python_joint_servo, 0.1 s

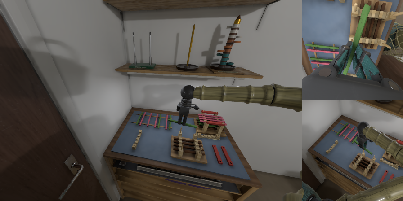R joints 124 57 57 117 -77 -78 -8, 649 -284 204, 1 0 -100, -88 47 -1, 13. Torso joints 671. Base. Camera 140 -11 693, 86 -9 -51, -11 -99 0
arm.servo_j([2.157, 0.998, 0.990, 2.047, -1.336, -1.367, -0.142])
arm.gripper.move(0.013)
torso.move(0.671)
base.move(0.000, 0.000, 0.000)

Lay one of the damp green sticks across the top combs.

arm.servo_j([2.180, 1.091, 0.974, 2.099, -1.363, -1.408, -0.300])
arm.gripper.move(0.012)
